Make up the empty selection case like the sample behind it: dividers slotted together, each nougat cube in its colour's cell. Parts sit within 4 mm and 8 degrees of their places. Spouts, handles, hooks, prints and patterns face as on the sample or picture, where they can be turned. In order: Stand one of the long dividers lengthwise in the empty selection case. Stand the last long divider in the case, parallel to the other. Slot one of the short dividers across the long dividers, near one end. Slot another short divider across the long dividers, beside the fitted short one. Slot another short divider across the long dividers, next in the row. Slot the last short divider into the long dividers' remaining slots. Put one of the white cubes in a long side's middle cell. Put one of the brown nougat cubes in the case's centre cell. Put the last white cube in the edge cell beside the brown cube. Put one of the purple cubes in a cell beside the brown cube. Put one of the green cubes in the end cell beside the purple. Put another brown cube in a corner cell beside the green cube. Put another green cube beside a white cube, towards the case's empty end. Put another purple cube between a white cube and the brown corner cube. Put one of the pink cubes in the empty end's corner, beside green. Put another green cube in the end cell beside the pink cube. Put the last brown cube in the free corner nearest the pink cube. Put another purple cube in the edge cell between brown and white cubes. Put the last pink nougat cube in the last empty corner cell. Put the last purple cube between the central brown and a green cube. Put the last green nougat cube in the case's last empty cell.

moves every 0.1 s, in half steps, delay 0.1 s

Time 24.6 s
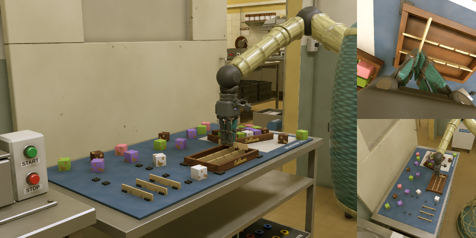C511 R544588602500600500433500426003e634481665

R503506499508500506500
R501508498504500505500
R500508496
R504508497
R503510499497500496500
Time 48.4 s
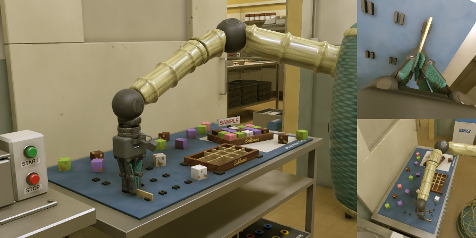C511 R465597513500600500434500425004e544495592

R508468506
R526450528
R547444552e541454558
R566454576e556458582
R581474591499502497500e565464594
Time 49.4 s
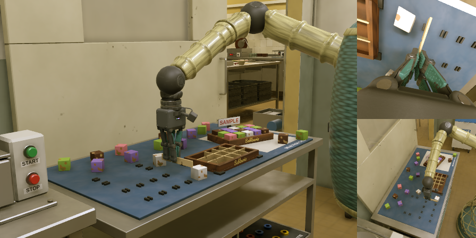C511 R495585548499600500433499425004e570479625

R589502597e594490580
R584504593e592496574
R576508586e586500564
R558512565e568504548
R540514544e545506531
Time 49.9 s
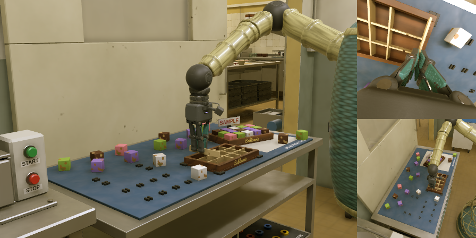C511 R517586573499600500433499426004e595476646

R521514525
R508510511
R503506504
hold
hold
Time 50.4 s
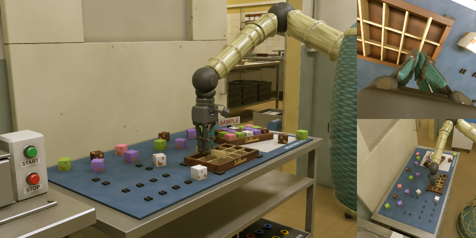C511 R521588578500600500433500426004e601477650

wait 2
R501500498504500505500
R503502499507500508500
R504504497507500508500
R502508496
R501508498502500501500
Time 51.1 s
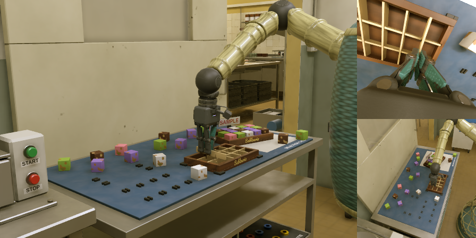C511 R522589577495600504433500426004e601475649

R501508498
R501510498497500496500
R501514498494500494500
R499518502494500494500
R499520502496500495500
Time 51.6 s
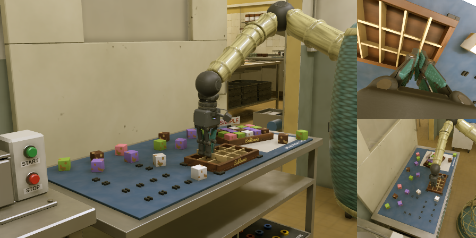C511 R522591577497600502433500426004e600477649

R499520502e493520505
R500518500
R500512500498500499500
hold
hold
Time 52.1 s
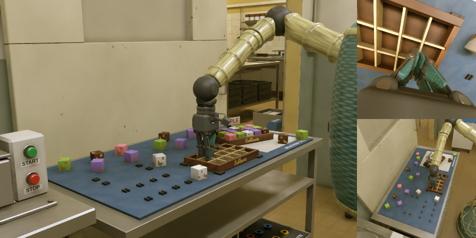C511 R522595577500600500433500426004e599481651

R500502500501500498510
R500502500501500498509
hold
R498498499
hold
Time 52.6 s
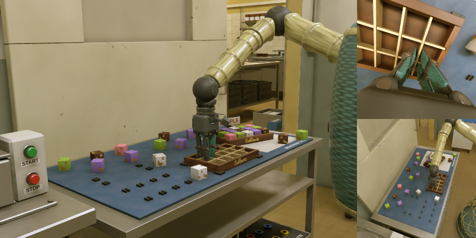C511 R522596577500600500433500426015e599481650

hold
R500500500
hold
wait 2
R500484500500500500537
R496466500500502500500
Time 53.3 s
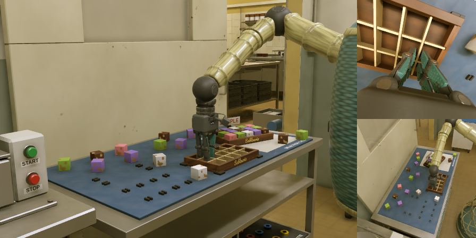C511 R522595577500600500433500426015e599481650

R471446498500512500500e503478490
R442440498500524500500e485480481
R405454499500536500500e457486466
R382476500500544500500e432498452
R377494500500544500500e424510450
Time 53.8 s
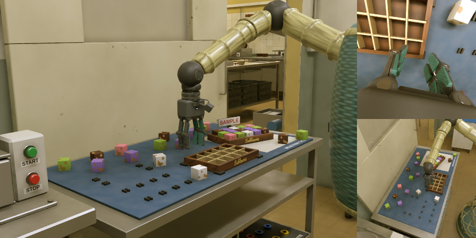C511 R506583578500600500419500442052e595476646

R389504500499538502500e430516453
R416510500501526503500e445518464
R443514501502516501500
R468514501
R487512500
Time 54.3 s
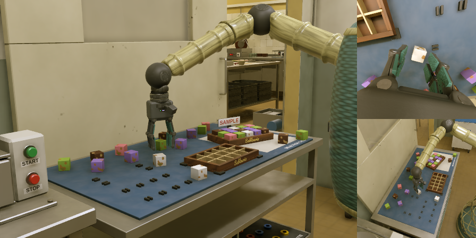C511 R482584578501600500406501465052e578480634

R496506500501500503500
R500502500
hold
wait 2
R501508498500498500500
R502516496500496500500
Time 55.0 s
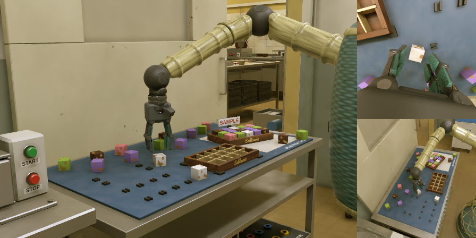C511 R481586578500600500406500465052e577481633

R499526497
R498528499
R501524498
R503514499
R500506500e500510504
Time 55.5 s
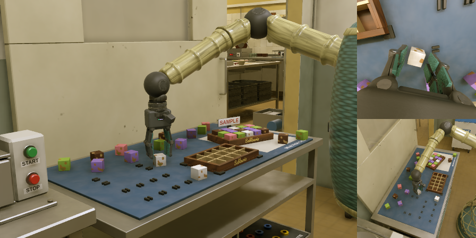C511 R481592577500600500407500464052e575483633

hold
R500500500
R501498498500500500483
hold
R500500500
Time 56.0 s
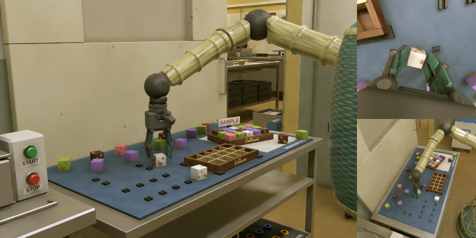C511 R481592577500600500407500463048e575485634

hold
hold
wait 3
R502490501500506500500
R504478502500516500500
R516462504500536500500
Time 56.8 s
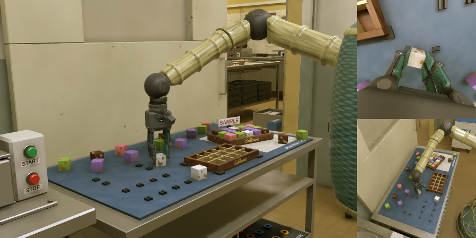C511 R481592577500600500406500465036e576484634

R529454509500558500500e530452503
R541460513500574500500e538448505
R548472517500582500500e540446501
R549482515500584500500e539446498
R549484515500586500500e537448495
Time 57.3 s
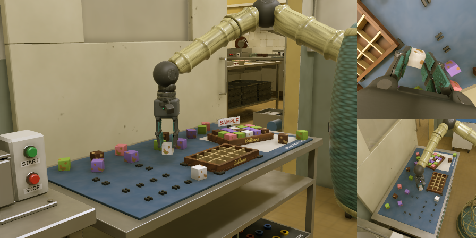C511 R490582580500600500402500521036e584471634

R548490517500586500500e533450493
R546494516500586500500e529452488
R544496515498586499500e527452483
R544498515499586497500e527452478
R546498516501586498500e527450476
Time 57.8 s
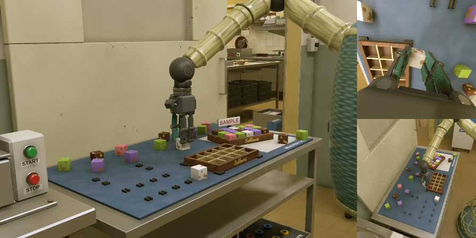C511 R503580585499600500449500586036e593457632

R549498515500586500500e526448473
R551500516500586500500e528448469
R554502518500584500500e525450466
R556502519500580500500e525452466
R556504519501574498500
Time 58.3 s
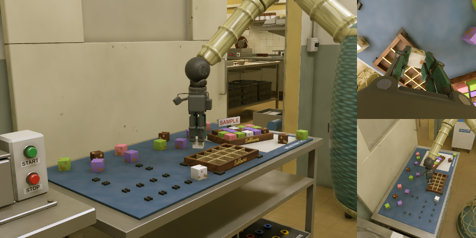C511 R517581589499600500528500596036e601443624

R546508516499554497500
R535510512500534500500
R521510507500518500500
R512508504
hold
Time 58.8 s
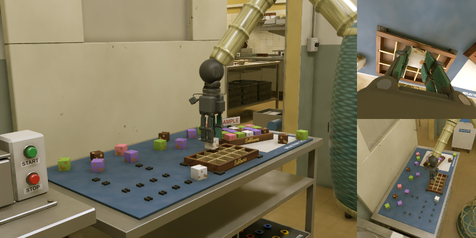C511 R528583593499600500567501574036e605435617

R500502500
hold
hold
hold
R498508499
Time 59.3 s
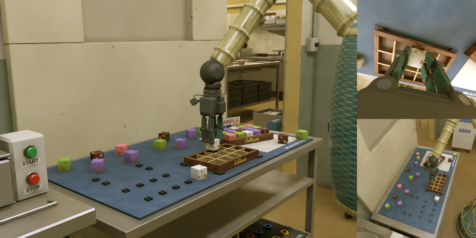C511 R528583593500600500567500574036e605435617

R498518499500498500500
R498526499e482514504
R500528500e482516504
R502522501e485510499
R500514500500500500516e489506499
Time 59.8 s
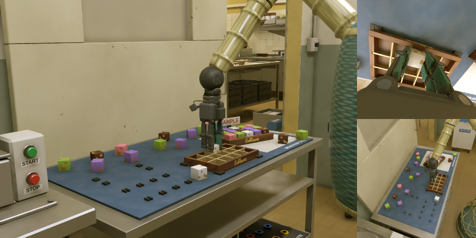C511 R528589594500600500566500575036e601438618

Re496504500
R500502500
hold
hold
hold
R500486500
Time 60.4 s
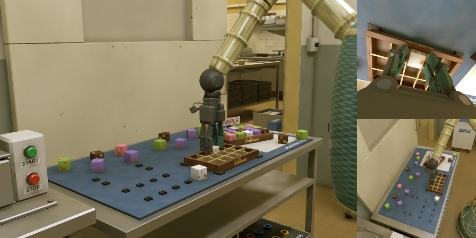C511 R528591594500600500566500575052e600439618

R497472505500496500500
R481464526500482500500
R465464552500464500500e531528557
R448476576500444500500e526552578
R440488590500430500500e516572584
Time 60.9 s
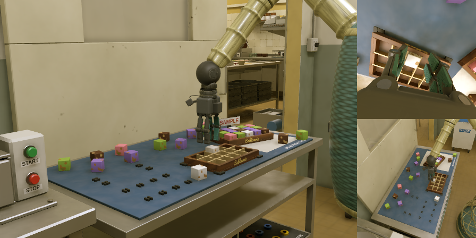C511 R524583599500600500555500584052e606440624

R438496590500420500500e510578578
R440500586502416501500e504576565
R444500583502416501500e499572554
R445500582502416501500e495570547
R444500579502416501500e491568538
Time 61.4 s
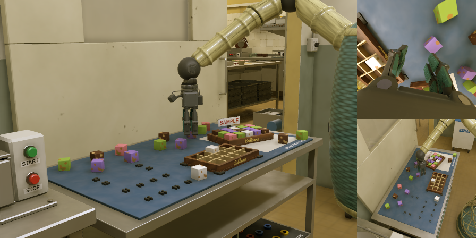C511 R508582623500600500484501599052e608461644

R443502581502416501500e486566531
R440502586502418501500e480566525
R438502587502422501500e473564517
R440504582500432500500
R448506572502446501500
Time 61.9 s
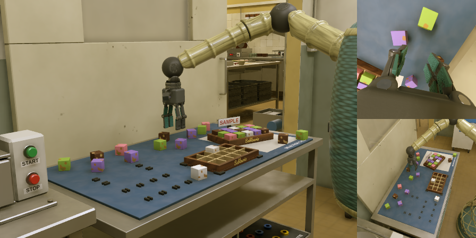C511 R492582647501600500419501559052e603480652

R459510555501464503500
R471512537501480503500
R482510520
R492508507
R496504500502500501500
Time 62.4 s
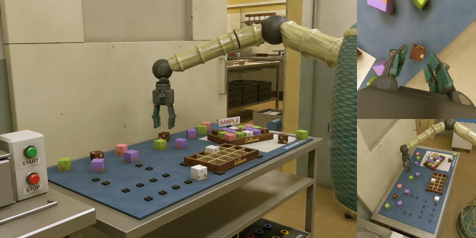C511 R482585661500600499405501532052e596489652

R498500499
hold
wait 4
R499498497
hold
hold
